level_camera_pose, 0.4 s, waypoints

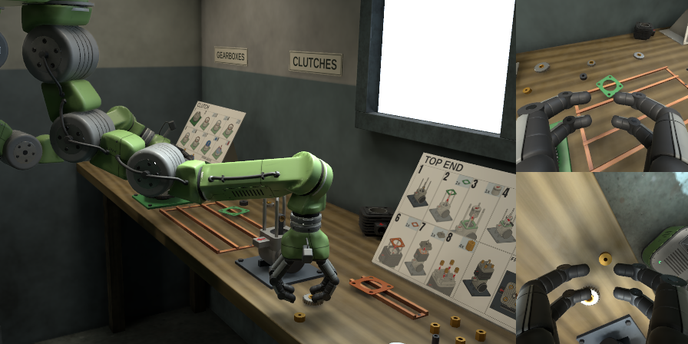R 96 512 1065, 0 100 0, -100 0 0, 30, tips 19 -23 131, 18 23 131, -18 23 130, -18 -23 130. L -201 407 1738, 80 59 11, 13 0 -99, 28, tips 19 22 131, 18 -22 130, -18 -22 131, -18 21 130. Base. Camera 548, 0 23 97, 100 -1 0
R524628516500600500400500500030t500500500i500500500m500500500r500500500 L450602684580559511513500401028t500500500i500500500m500500500r500500500 B500500500

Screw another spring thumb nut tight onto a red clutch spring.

R522638516501600500400501499030
